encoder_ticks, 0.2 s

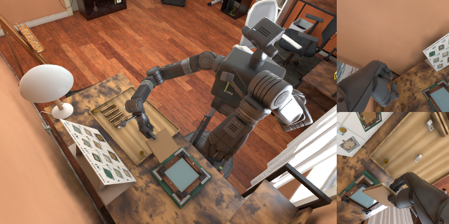R joints 33 51 -25 93 86 -95 117, 441 -266 150, 2 91 -41, -10 -40 -91, 5, tips 15 38 124, 24 57 126, 7 58 124, -10 43 56, -22 42 51. L joints 121 -1 -56 33 65 -98 18, 581 34 621, 0 0 -100, -97 25 0, 6, tips 17 -32 106, 18 -62 108, 6 -43 74, -10 -41 66, -22 -39 59. Torso joints 320. Base. Camera 893 35 1145, -53 -27 -81, -56 82 8
2422,2631,1769,3104,3025,964,3380,5,15,38,124,24,57,126,7,58,124,-10,43,56,-22,42,51,3428,2039,1413,2421,2785,931,2250,6,17,-32,106,18,-62,108,6,-43,74,-10,-41,66,-22,-39,59,320,0,0,2048

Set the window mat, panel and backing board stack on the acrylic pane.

2455,2591,1739,3128,2991,957,3446,0,20,69,109,20,39,117,5,44,118,-10,43,56,-22,42,51,3428,2039,1413,2422,2785,931,2250,6,17,-32,107,17,-62,108,6,-43,74,-10,-41,66,-21,-39,59,320,0,0,2048
